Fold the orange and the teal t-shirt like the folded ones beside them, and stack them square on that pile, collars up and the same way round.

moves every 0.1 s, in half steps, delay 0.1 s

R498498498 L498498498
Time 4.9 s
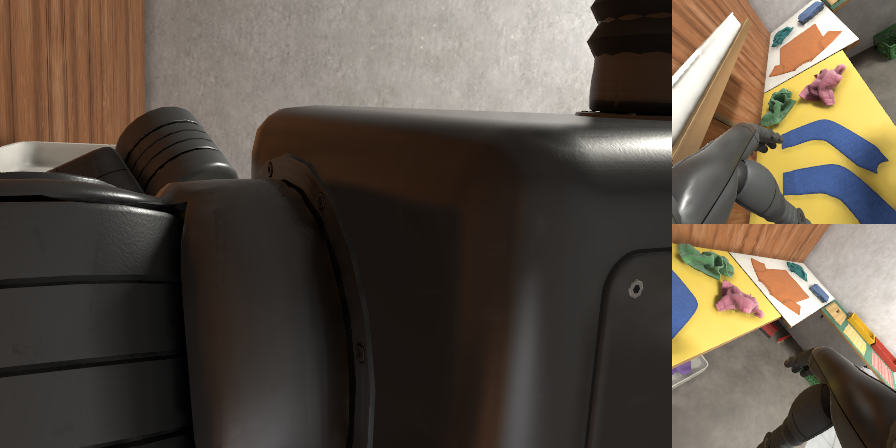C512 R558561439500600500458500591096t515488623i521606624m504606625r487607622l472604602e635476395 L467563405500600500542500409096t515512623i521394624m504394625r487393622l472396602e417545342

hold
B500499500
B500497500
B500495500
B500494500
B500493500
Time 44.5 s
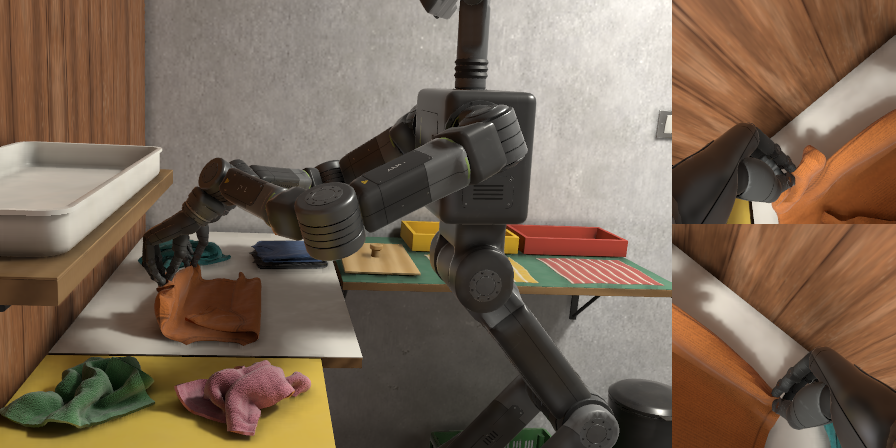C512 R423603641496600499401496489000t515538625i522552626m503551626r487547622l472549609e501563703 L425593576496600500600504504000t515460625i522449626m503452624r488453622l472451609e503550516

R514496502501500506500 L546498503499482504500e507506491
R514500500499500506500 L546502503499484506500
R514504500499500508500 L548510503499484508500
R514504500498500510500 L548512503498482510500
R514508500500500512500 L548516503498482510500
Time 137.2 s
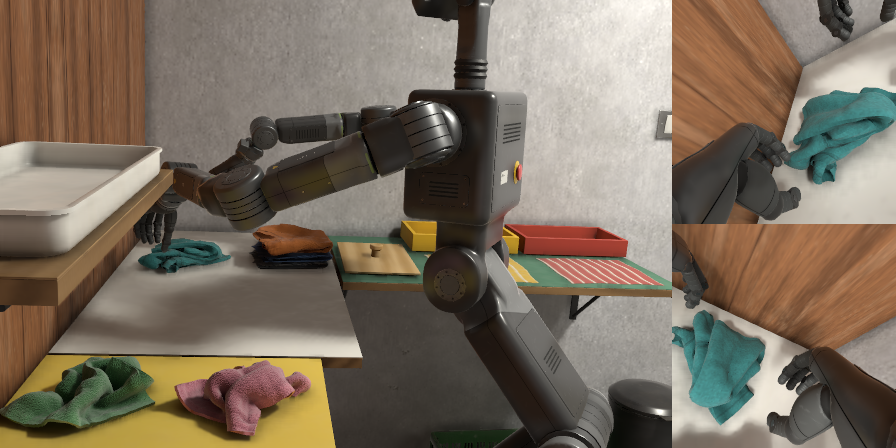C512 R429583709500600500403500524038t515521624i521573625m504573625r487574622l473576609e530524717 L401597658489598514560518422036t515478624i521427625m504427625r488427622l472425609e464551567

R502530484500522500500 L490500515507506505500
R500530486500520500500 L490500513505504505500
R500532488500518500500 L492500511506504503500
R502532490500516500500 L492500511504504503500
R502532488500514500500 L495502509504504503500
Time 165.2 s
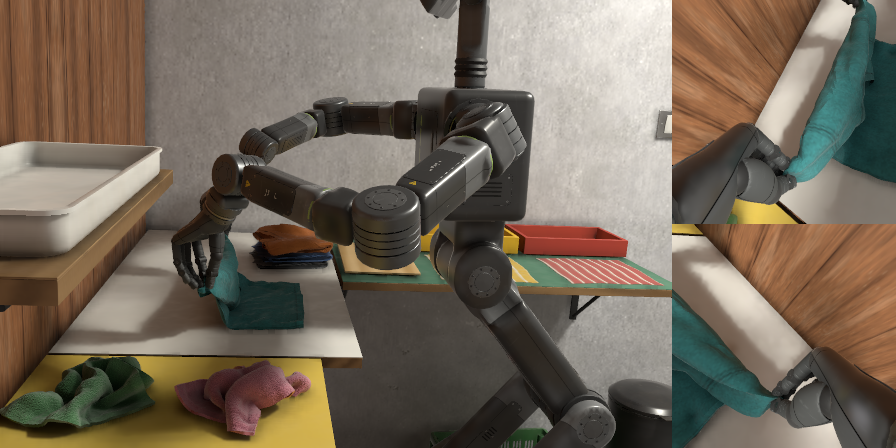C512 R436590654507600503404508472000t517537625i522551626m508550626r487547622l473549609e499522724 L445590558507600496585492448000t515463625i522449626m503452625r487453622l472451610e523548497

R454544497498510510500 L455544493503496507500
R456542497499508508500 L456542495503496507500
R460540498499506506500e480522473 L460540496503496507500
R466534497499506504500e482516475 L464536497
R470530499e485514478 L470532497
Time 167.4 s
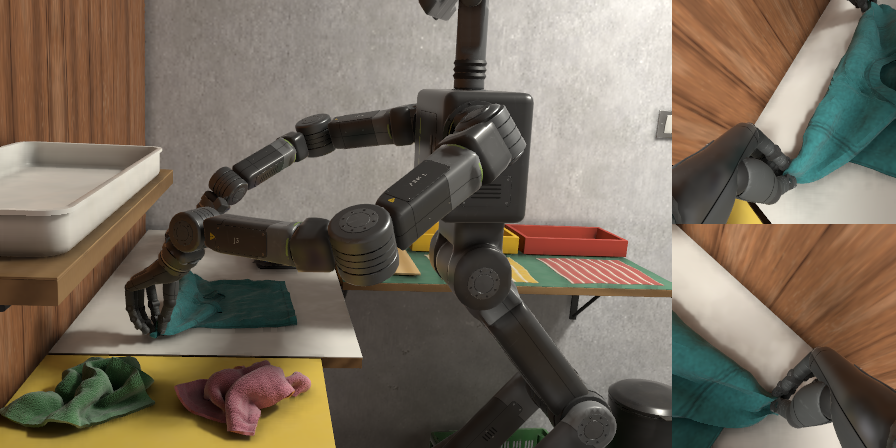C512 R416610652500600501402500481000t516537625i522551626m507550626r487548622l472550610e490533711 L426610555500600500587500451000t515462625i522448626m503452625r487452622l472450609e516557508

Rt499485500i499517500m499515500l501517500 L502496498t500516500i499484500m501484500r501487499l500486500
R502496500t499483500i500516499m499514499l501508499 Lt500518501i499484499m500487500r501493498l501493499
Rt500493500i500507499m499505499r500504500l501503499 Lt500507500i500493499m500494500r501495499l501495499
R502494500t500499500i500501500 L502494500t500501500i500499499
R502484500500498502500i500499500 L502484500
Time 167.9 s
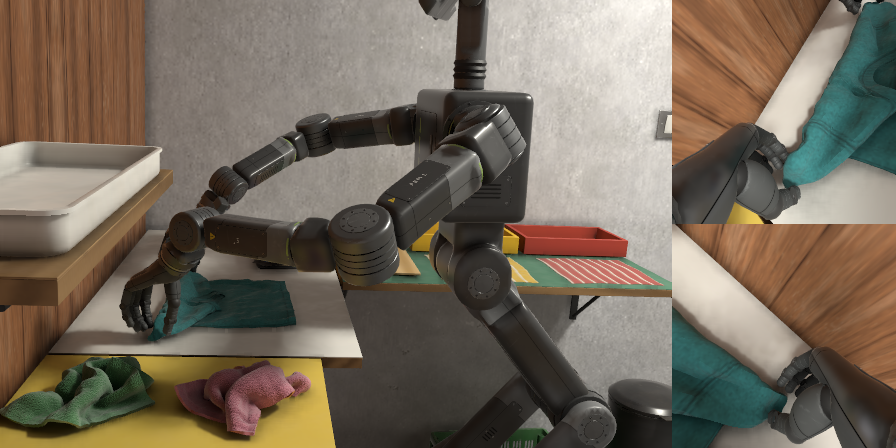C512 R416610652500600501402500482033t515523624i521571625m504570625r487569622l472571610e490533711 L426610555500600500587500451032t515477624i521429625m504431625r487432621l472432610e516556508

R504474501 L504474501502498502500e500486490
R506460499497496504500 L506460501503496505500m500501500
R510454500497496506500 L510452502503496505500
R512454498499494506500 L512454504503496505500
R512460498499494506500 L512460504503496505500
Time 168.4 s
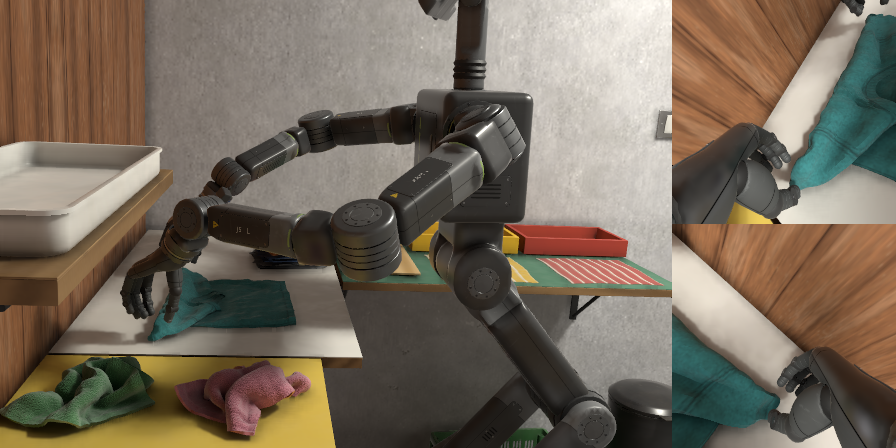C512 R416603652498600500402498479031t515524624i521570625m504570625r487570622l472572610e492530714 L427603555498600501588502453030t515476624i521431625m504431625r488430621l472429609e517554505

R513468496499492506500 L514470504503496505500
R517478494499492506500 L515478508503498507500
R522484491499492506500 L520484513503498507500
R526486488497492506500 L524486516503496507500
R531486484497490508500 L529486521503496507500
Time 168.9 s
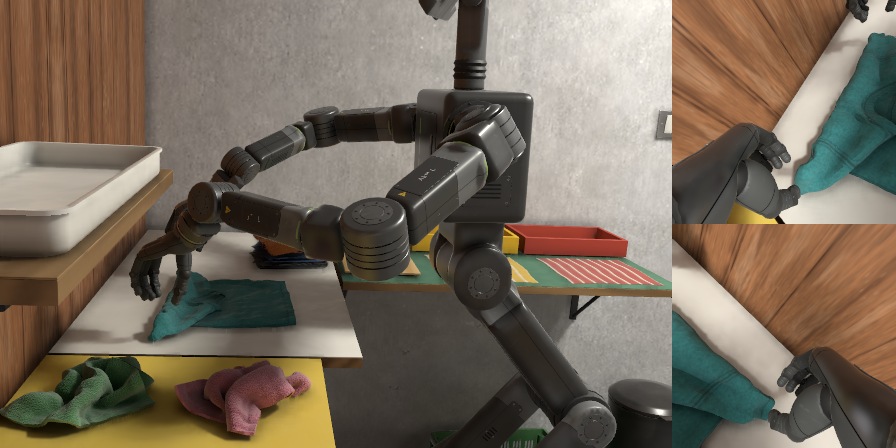C512 R419597651493600499404493473031t515524624i521570625m504570625r487570622l472572610e494528719 L429596557493600504589508455030t515476624i521431625m504431625r488430621l472429609e520553501

R535486481497490508500e512496514 L533486523503496507500
R540488478497490508500 L536488528503496507500
R544488474497488508500 L538488530503496507500
R549492473497486508500 L542492533505498507500
R549492471497486508500 L545492535505498509500
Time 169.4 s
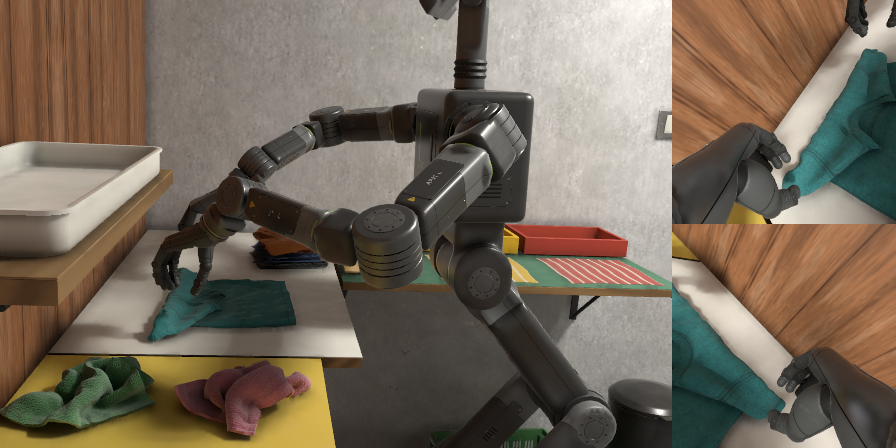C512 R429593646486599495408485465031t515524624i521570625m504570625r487570622l472572610e498528723 L437593564487599506590515459030t515476624i521431625m504431625r488430621l472429609e524555499

R553492468497486508500 L549494540505496509500
R558494466497486510500 L552492544505496509500
R560496463495486509500 L554494547503496509500
R558498464495486507500e507508505 L552496544503498509500
R538498477497490506500e504502503 L534498527
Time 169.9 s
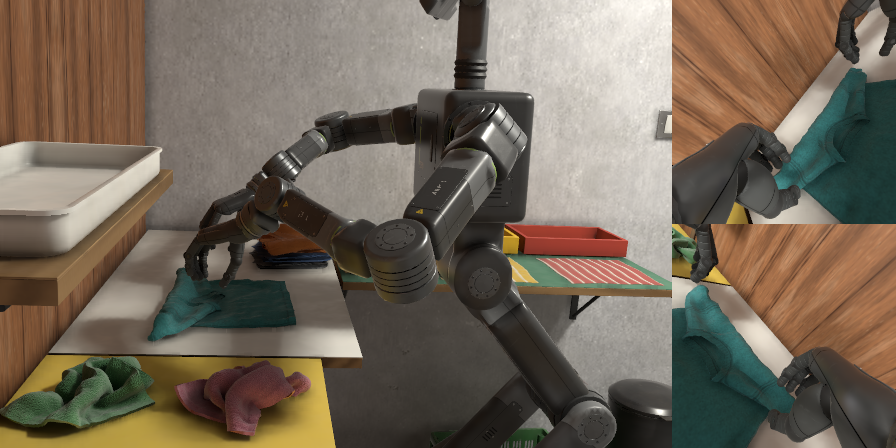C512 R442592638479597489414477454031t515524624i521570625m504570625r487570622l472572610e502532726 L449592575479597509590523463030t515476624i521431625m504431625r488430621l472429609e529561499

Re504504503 L515498510502500502500
R502498498 L502498500
hold
hold
R502498500
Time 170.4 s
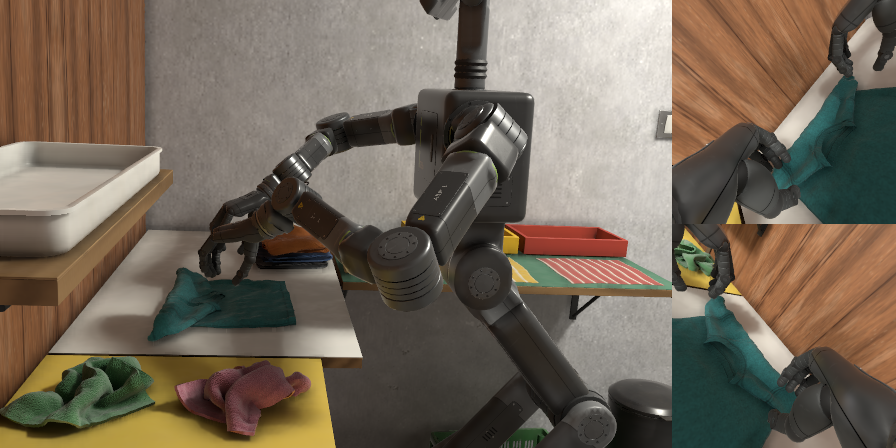C512 R447592635478597487417474451031t515524624i521570625m504570625r487570622l472572610e503533727 L453592579476597510589526464030t515476624i521431625m504431625r488430621l472429609e531563500

R500500498500500498500 L500502500500500498500
R488514486503500492500 L485514506497498493500
R472528473508500489500 L470528512494496487500
R464536468508502487500 L461534514494494485500
R464534470508502487500 L464534513494494485500
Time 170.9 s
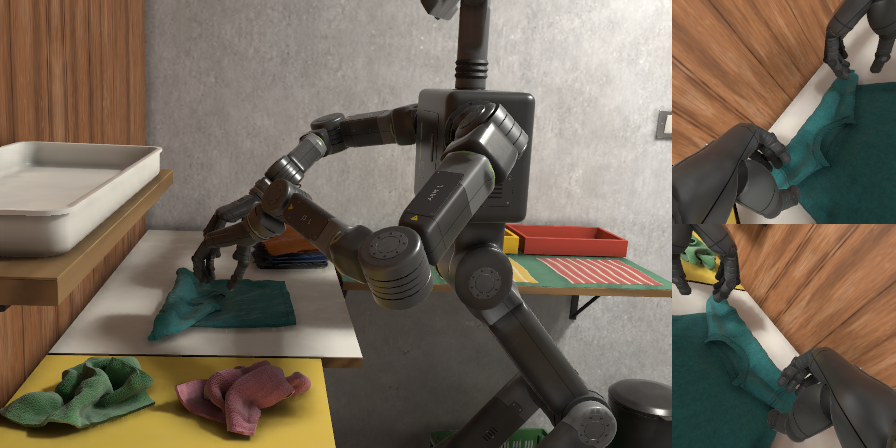C512 R444596632483598490416480450031t515524624i521570625m504570625r487570622l472572610e499533722 L449596580482598507592519465030t515476624i521431625m504431625r488430621l472429609e527564503

R470530473508502487500 L468532511494494487500
R475528476508500489500e466496454 L472530510494496489500
R481526479505500491500e472498459 L478526509496496489500
R484526483503502490500e477502464 L481524507497496491500
R488524488503502492500 L487524506497498491500
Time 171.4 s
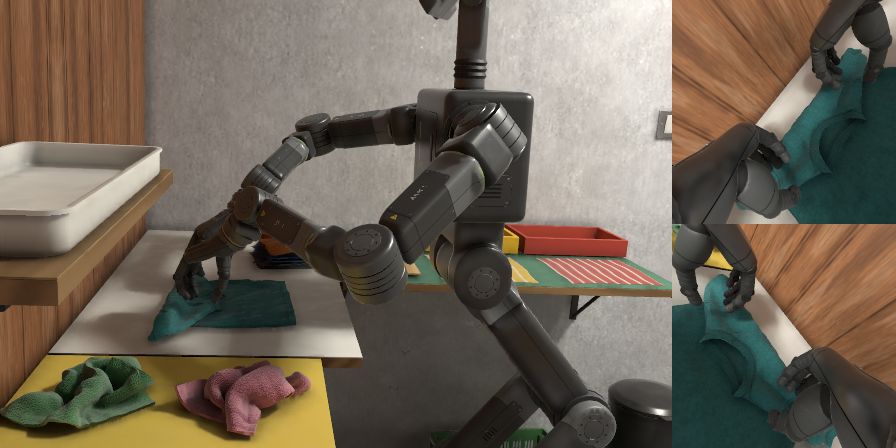C512 R437604625493600497414493450031t515524624i521570625m504570625r487570622l472572610e490533710 L442604582493600502595507468030t515476624i521431625m504431625r488430621l472429609e519565512

R491520491503500494500 L491522505497500493500e488496514
R497520493503500496500 L496520501497500495500
R500518498503500496500 L498518502499498496500
R500518500503500496500 L500518502
R500514500503500496500 L500514500498500498500
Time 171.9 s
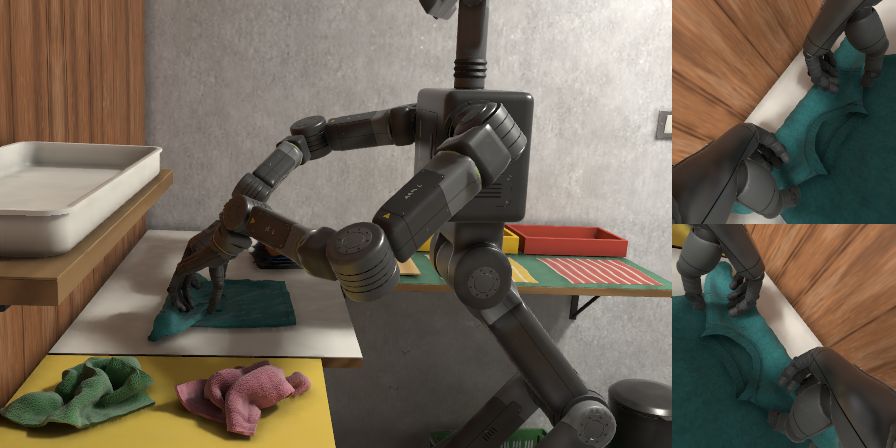C512 R435610624499600499413498450031t515524624i521570625m504570625r487570622l472572610e487535705 L440610583499600501595501469030t515476624i521431625m504431625r488430621l472429609e516565516

R502514498 L500512500
R502512498 L500510500500500498500
hold
hold
Rm500500501 L502500500
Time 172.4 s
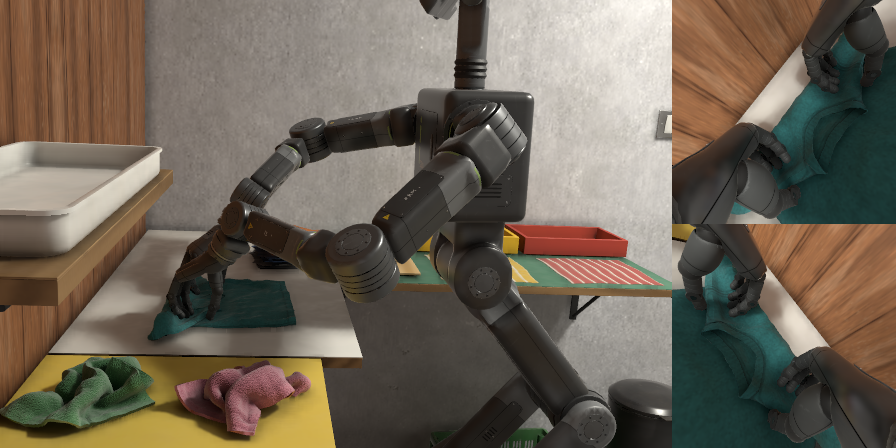C512 R435613624500600500413500450030t515524624i521569625m504569625r487570622l472572610e487536703 L439613583500600500595500469030t515476624i521431625m504431625r488430621l472429609e516566517

Ri500500501 Li500500501m500499501
hold
R502502500t500505500i500496500m500495500r500494500l500495499 L500500500t500495500i500503500m500504500r500504500l500505500
R498502498i500495500 L498500502i500505500m500505500
R496502497t500505500i500494500m500495500r500494500l500495500 L496500501i500505500m500505500r500504500l501506500
R496502497t500505500i500495500m500495500r500494500l500495500 L496500501t500496500i500505500m500505500r500504500l501506500
R498502498i500495500m500495500r500494500l500495500 L496500501t500496500i500505500m500505500r500504500l500506500
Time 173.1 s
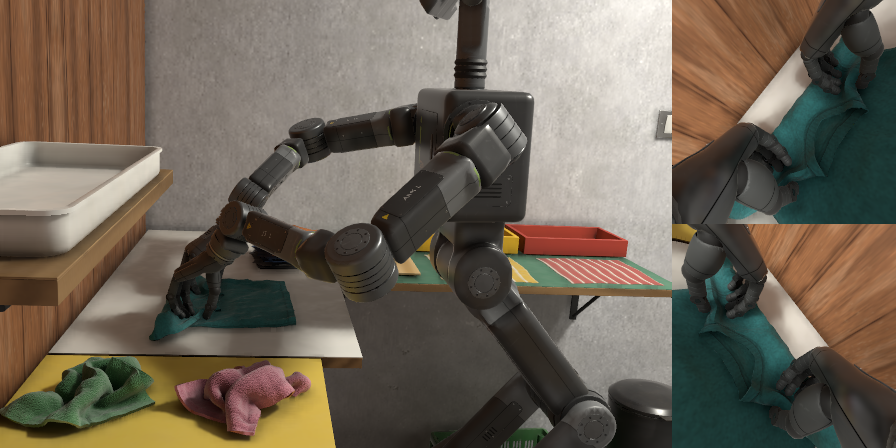C512 R434613623499600500413500450020t515529624i521563626m504564625r487563622l472567609e486536703 L439613583500600500595500469020t515471624i521436625m504436625r488434621l472434609e516566517

R498502498t500504500i500495500m500495500r500494500l500495500 L498500502i500505500m500505500r500504500l500506500
Rt500505500i500495500m500495500r500494499l500495500 L498500502t499496500i500505500m500505500r500504500l500506500
R500502500t500505500i500495500m500495500r500494500l500495500 L498500502t499496500i500505500m500505500r500504500l500506500
R500502500t500505500i500494500m500495500r500494500l501495500 L498500500t500496500i500506500m500505500r500504500l500506500
R498502500t500505500i500494500m500495500r500495500l501495500 L498500500t500495500i500506500m500505500r500504500l500506500
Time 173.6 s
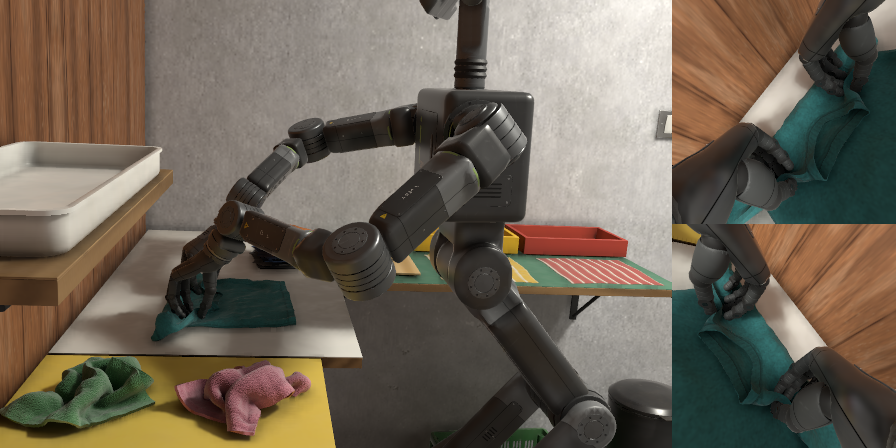C512 R433613622499600500413499450006t515535625i521556626m504557625r487554622l472559609e486536702 L437613584500600500595500469008t515466624i521443626m504443625r488441621l472444610e515566518

Rt500505500i500494500m500495500r500494500l500495500 Lt500495500i500506500m500505500r500504500l500506500
Rt500506500i500493499m500495500l500495500 L500502500t500495500i500507499m500505500r500504500
R502504500t500508499m500494500l500495500 Lt500494499i500507498m500506499r500504500
Rt499504498m500494499l500496500 Lt500492499m500506499r500504500
Rt500513496i500493498m501497498 L502502500t501484495i499509497m501505498r500507500
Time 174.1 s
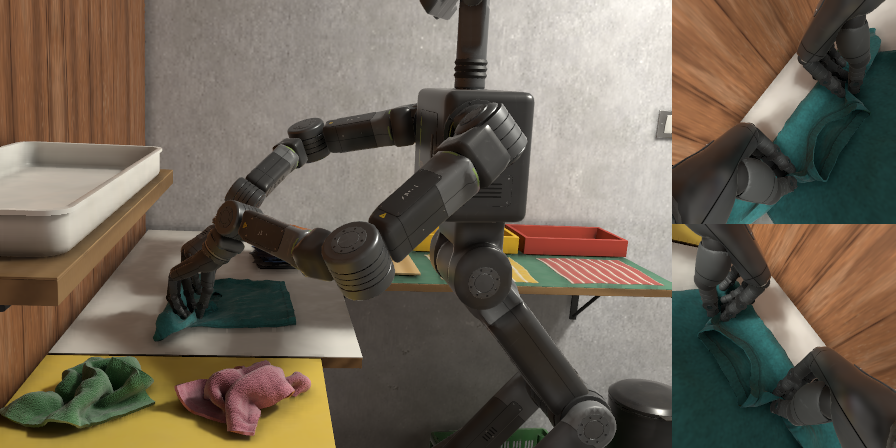C512 R432613622499600500413499450001t515536626i521552626m503552627r487547622l472551609e486536701 L437613584500600500595500469000t515464625i521449626m504449626r488447621l472451610e514566519

Rt502527490i499486495m501494496 Lt503471487i498516493m501508495
Rt504539482i498480491m501491494 Lt505461479i497523489m501511493
Rt504541479i497479490m501489494 Lt504461480i497522489m501511494
Rt504541479
hold
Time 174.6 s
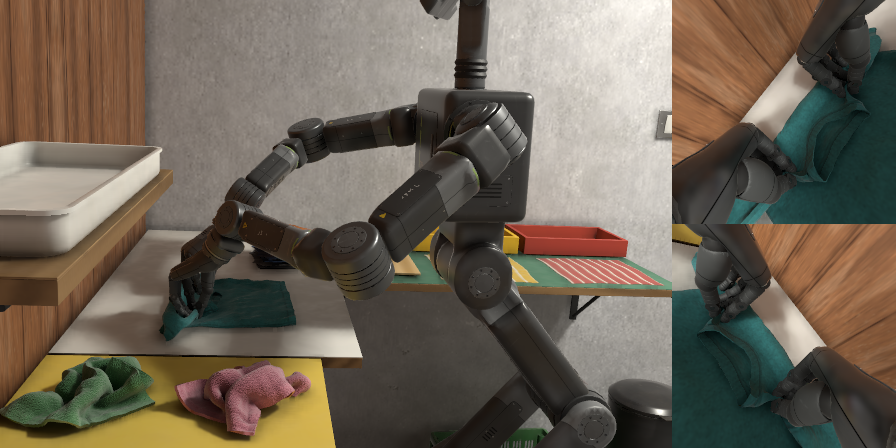C512 R432613622499600500413500450000t516537626i521551626m504552626r487547622l472549609e486536701 L437613584500600500595500469000t516461625i522448626m504453624r488453621l472451610e514566519

hold
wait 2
R498494500 L496492497
R496486499 L494484497
R492478501 L492478499
R492474501i498478489 L494476499
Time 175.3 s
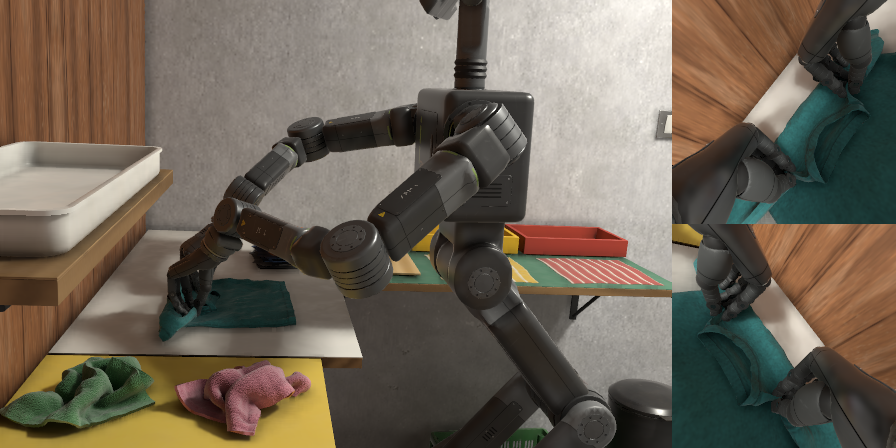C512 R432612622500600500413500450000t516537626i521551626m505552626r487547622l472549609e485536701 L436611584501600500595499469000t516461625i522448626m505453624r488453621l472451610e514565519

R494474499 L494474499
R494476499 L494474499
R492476499 L492476499
R492476499 L492476499
R496484499 L496484499
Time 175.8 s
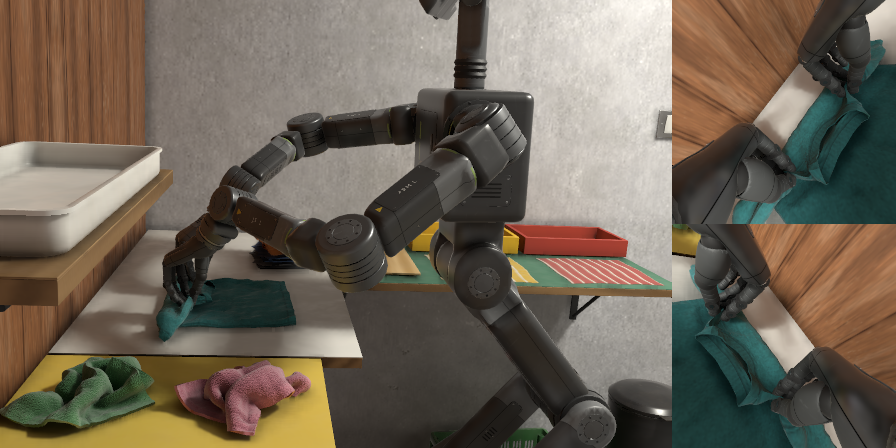C512 R429606622500600500413500450000t516538626i521552626m505552626r487547622l472549609e485532701 L433606583501600500595500469000t516461625i522448626m505453624r488453621l472451610e512563519

hold
L502498500
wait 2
R488488498e493486491 L488488498
R474476498 L474476498
R466472497 L464472497
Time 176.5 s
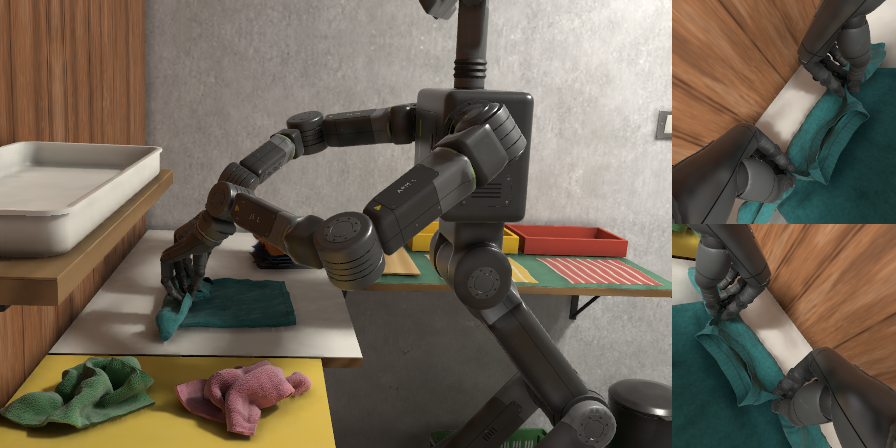C512 R428604622500600500413500450000t516538626i521552626m505552626r487547622l472549609e484531700 L432604583501600500595499469000t516461625i522448626m505453624r488453621l472451610e511562520

R466478499 L464476497
R466484497 L466484497
R466488497500500500500 L466488495
R466494497 L468496495
R466498497500500498500 L466498495
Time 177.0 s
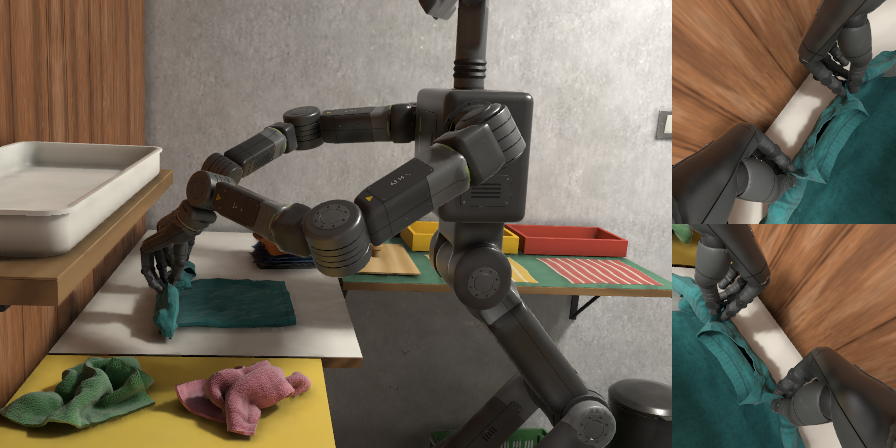C512 R419599621500600500413500450000t516538626i521552626m505552626r487547622l472549609e482528696 L423599582501600500595499469000t516461625i522448626m505453624r488453621l472451610e506558524

R466504497502500498500 L466504495498500498500
R466506495502500498500 L466506497
R468508495502500498500 L466506495498500498500
R470508497501500496500 L470508495498500498500
R472510496 L472510498498500498500
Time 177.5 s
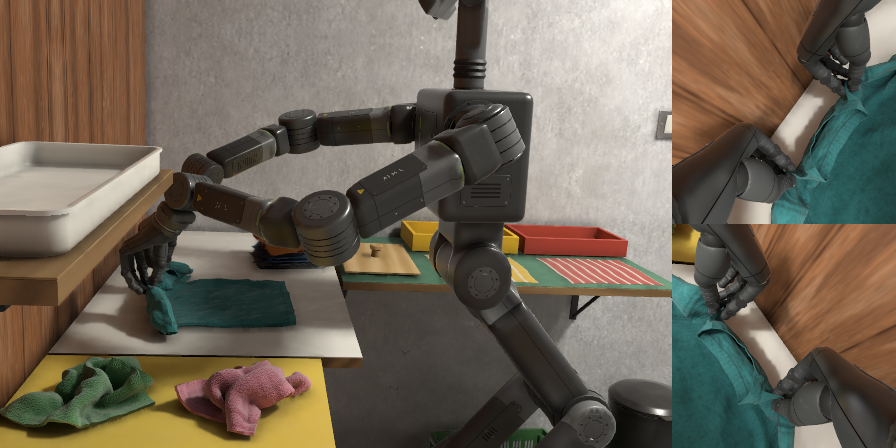C512 R409601620502600502413503450000t516538626i521552626m505552626r487547622l472549609e480530688 L414601581503600499595497469000t516461625i522448626m505453624r488453621l472451610e501555530

R474512498502500498500 L476512498498500498500
R478516497502500498500 L478516497498500498500
R480518497502500498500 L480518497498500498500
R482522497502500498500 L482520497498500498500
R484520498502500498500 L484518498498500498500
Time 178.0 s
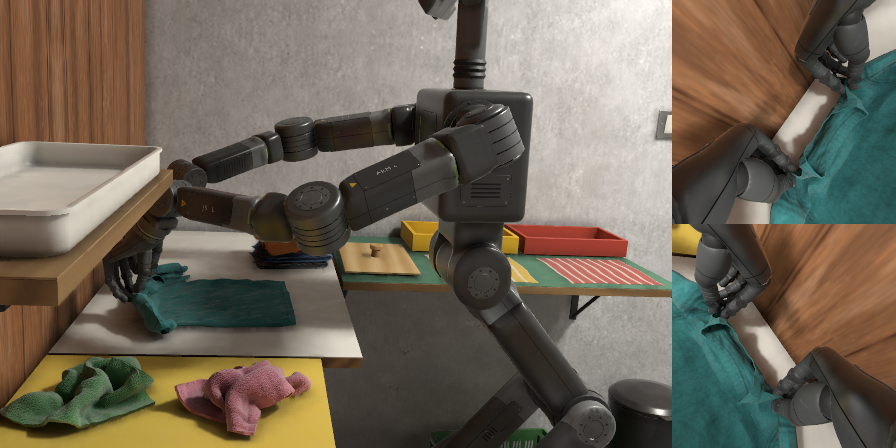C512 R403605619505600503413506450000t516538626i521552626m505552626r487547622l472549609e479534679 L407605580506600498595494469000t516461625i522448626m505453624r488453621l472451610e497553537

R490512498 L492512499
hold
hold
hold
L502498498
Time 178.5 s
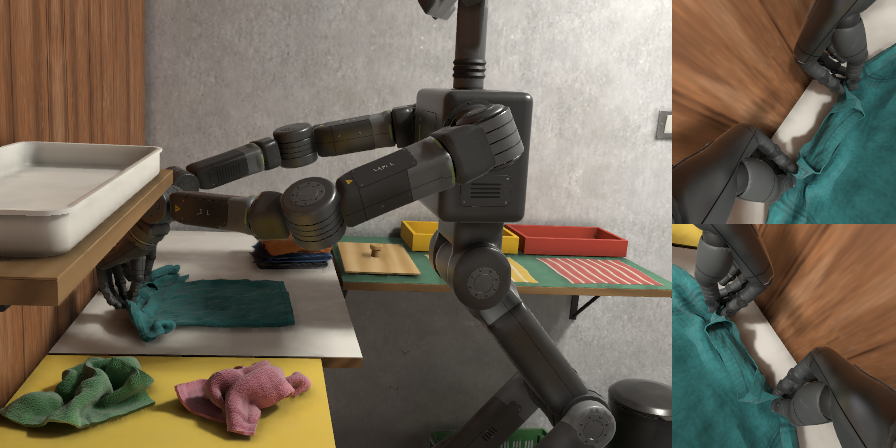C512 R400608618506600504414507450000t516538626i521552626m505552626r487547622l472549609e479537674 L405608580507600497595493469000t516461625i522448626m505453624r488453621l472451610e496552541

hold
hold
hold
R498502502 L498502500502500502500
R492508501497500504500 L492508499
R490512500 L488512498501500504500
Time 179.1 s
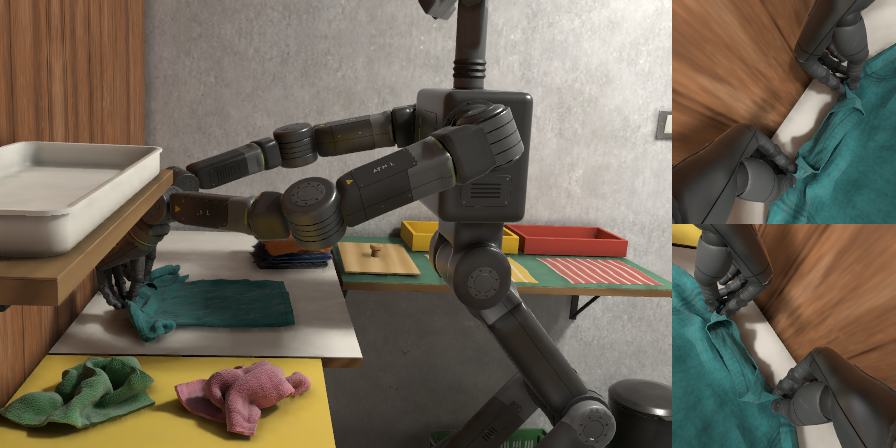C512 R400608619506600504413507450000t516538626i521552626m505552626r487547622l472549609e479537673 L404608579506600498595494469000t516461625i522448626m505453624r488453621l472451610e496552542

R488510502497500506500 L488510498501500504500
R488510502 L490510497501500504500
R490508500497500504500 L490508497501500506500
R496504499 L494504497
R500500500500500502500
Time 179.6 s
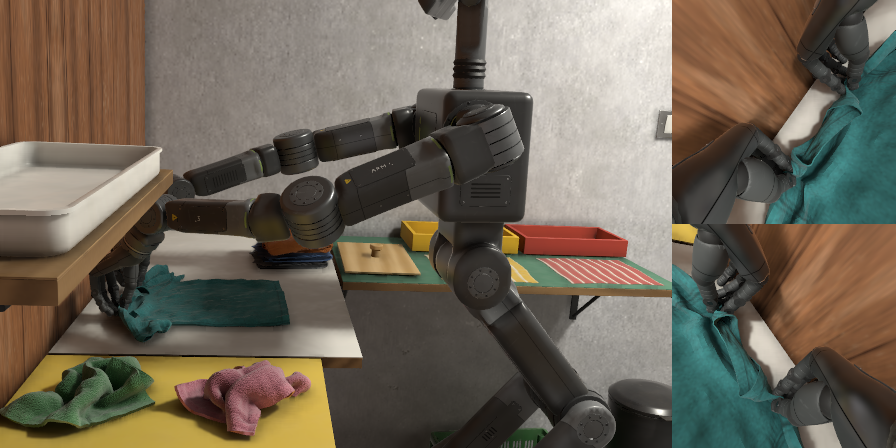C512 R396612619503600501413503450000t516538626i521552626m505552626r487547622l472549609e480540669 L401611579503600499595497469000t516461625i522448626m505453624r488453621l472451610e495552545

hold
hold
R504498501
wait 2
R502498500499500504500t504536482i498480491m500491495r500502500l500501500 L502498500502500502500t503468484i497521491m500505497r500498500l500499500
R500498500497500506500t501518492i499494497m499501498r500507500l499507501 L500498502503500505500t501485493i499507497m500495500r499492501l499493500
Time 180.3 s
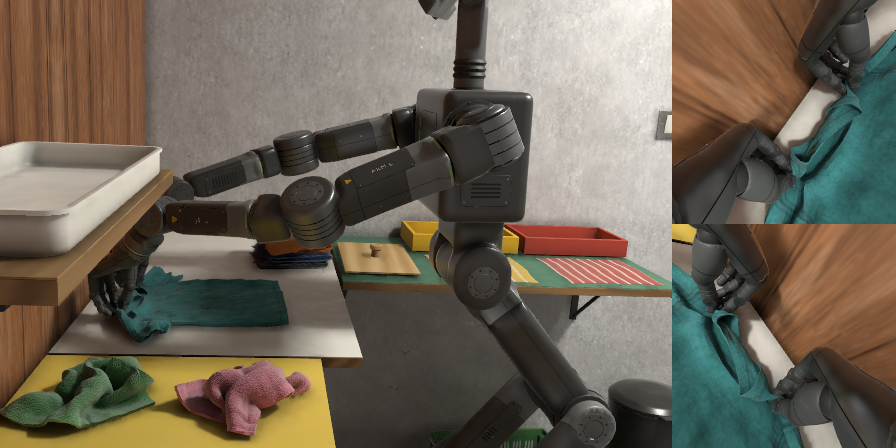C512 R395612618502600501413502450000t516538626i521552626m505552626r487547622l472549609e480541669 L400612579502600499595498469000t516461625i522448626m505452624r488453621l472451610e495552545

R500498500497500506500t500497498i500510500m499511500r500520502l499518501 L498498502503500507500t500505499i499491500m499485501r499480502l499486500
R498496498495500507500t499488499i500515500m500511499r500514500l500519500 L496496501503500509500t499513500i499485501m500481502r500484501l500483500
R498496498495498507500t499485500i500517500m500514500r501508499 L496498501503502509500t500516500i499483499m500485500r501491499l501489500
R498498498497498508500i500509499m500508500r500505498l501506499 L497496504503502509500t500511501i500488499m500492500r501495499l501492500
R499498496497498510500t500496500i500502499m500504500 L497496504503502509500t500504500i500497499m500498500
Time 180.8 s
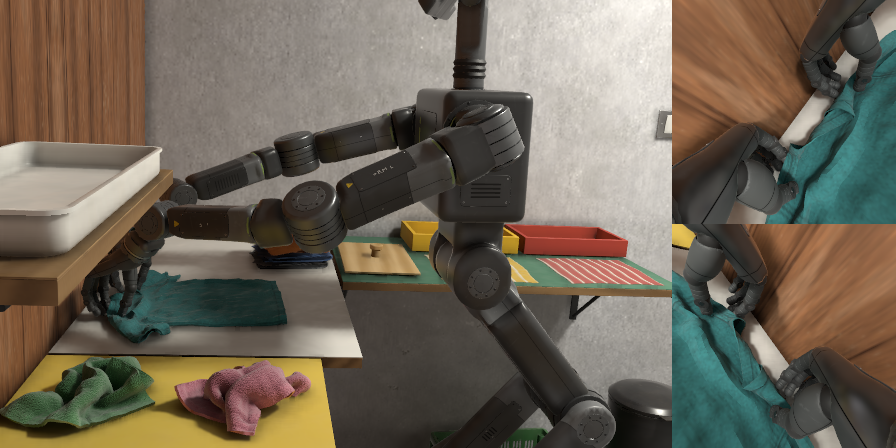C512 R394612618496600498414495450025t515527624i521568626m504566625r488563622l472569610e480542671 L398612579496600502595505468024t515473624i521433626m504433625r488435622l472434610e496554544

R499496496495498509500r500504500l501500500 L498496502504502511500t500499500r500497500
R498496498495498509500t500501500m500499500e501500508 L496498499504502511500t500499500
R496496497494498511500 L496500501504502511500
R496498497494496511500 L495498503504504511500
R496498497492496511500 L495498503504506513500
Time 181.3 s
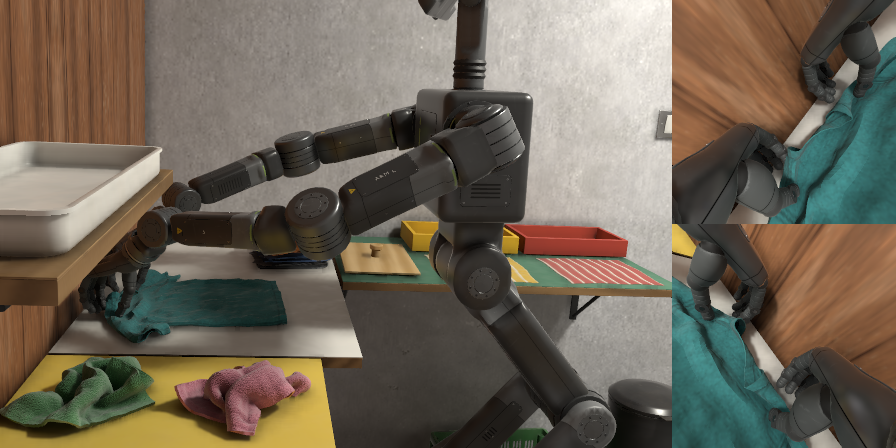C512 R392612617487599493416486448027t515526624i521568625m504567625r488568622l473570609e480542674 L397612580487599505593514467026t515474624i521432626m504433625r488432622l472430610e498557542

R497498495492494511500 L493498503504506513500e503502496
R497500493492494511500 L493500503506506513500
R498500498497496508500
hold
R502500500500500502500
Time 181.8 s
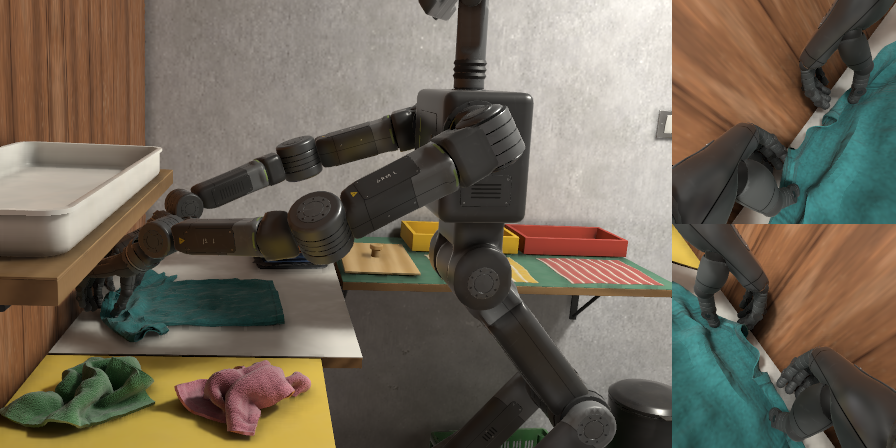C512 R391612616480597487419477446026t515526624i521568625m504567625r488568622l473570609e481545675 L394612581478597509590524463026t515474624i521432626m504433625r488432622l472430610e499558541

hold
Rt501500500
Rt501500501
R504500503500502500500 L502498498
R501500508 L503498494500496500500
R500500512500504500500 L503498490
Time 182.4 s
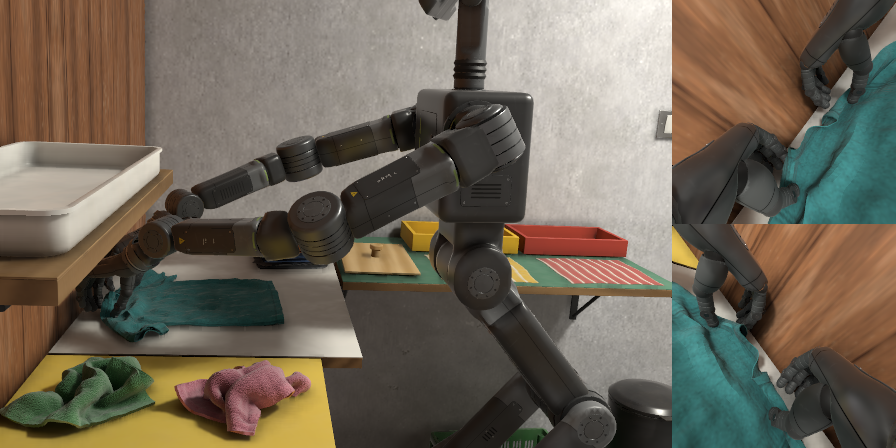C512 R391612616480597487419476446025t515527625i521568625m504567625r488568622l473570609e481545675 L394612580478597509590524464026t515474624i521432626m504433625r488432622l472430610e499558541

R500500514 L503498490500496502500
R500500512500504500500t499498500 L503498490t499500500
R502500510t498497500 L503498494500498500500
R505494507 L503492494
R505484505t498496500 L505482497
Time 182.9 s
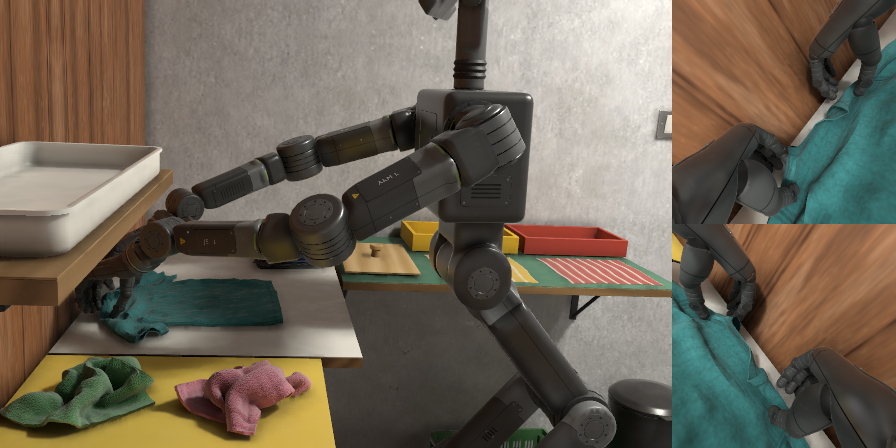C512 R390612619480597487418476449024t516528624i521568625m504567625r488568622l473570609e481545677 L395612578478597508591524466025t515473624i521432626m504433625r488432622l472430610e500559539

R508470503t498497500 L507470497t500501500
R512456504t499499500 L510456498
R512460502t500501500 L510458500
R508476501
hold
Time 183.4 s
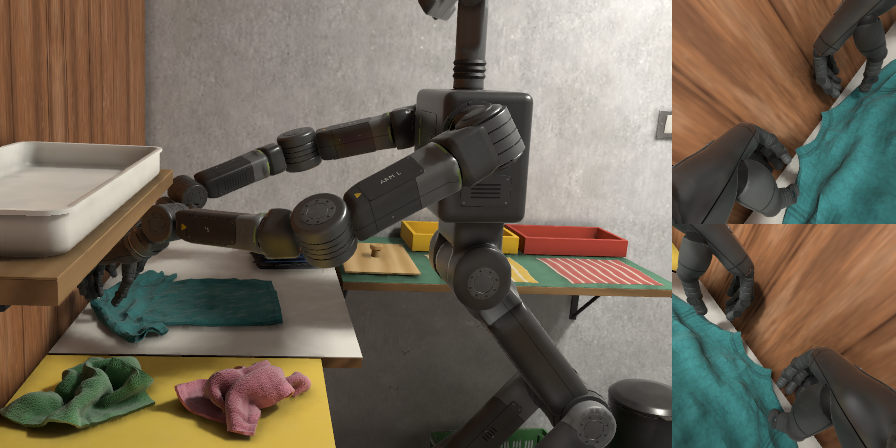C512 R391605619479597487418476449027t514525624i521568625m504567625r488568622l473570609e481540683 L396605578478597508591524466026t515474624i521432626m504433625r488432622l472430610e501558535

hold
hold
L502496500
hold
R506494499
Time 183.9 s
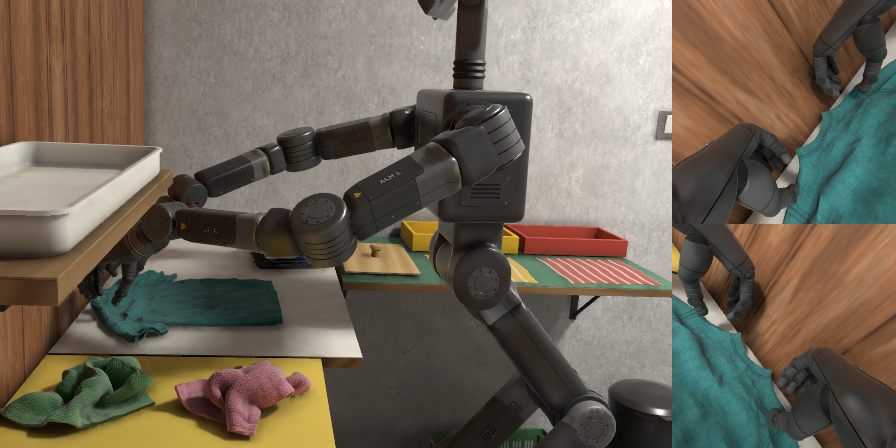C512 R391605619480597487418476449027t515526624i521568625m504567625r488568622l473570609e481540683 L396605578478597508591524466026t515474624i521432626m504433625r488432622l472430610e501558534

L504496501
hold
hold
hold
R519470505500504500500t500494500i500506500m500506500r500506500l500506500e500474526 L518470501500496500500t500505500i500495500m500494500r500494500l500494500
R537444512500506500500t500493500i500507500m500507500r500507500l500507500 L536444503500494500500t500507500i500493500m500493500r500493500l500493500
